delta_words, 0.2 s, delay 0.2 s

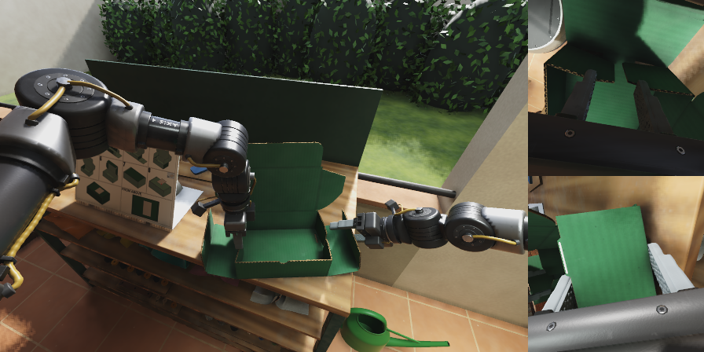R 225 547 416, -68 61 40, 67 74 2, 70. L -67 511 377, 0 100 1, -4 -1 100, 45. Base. Head 3 39. Camera 1457, 0 63 78, 100 0 0

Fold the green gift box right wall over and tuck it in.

R left 37 up 37 tipright 7 close 18 L left 2 down 12 near 2 tipaway 0 open 1 B500500500 E500500
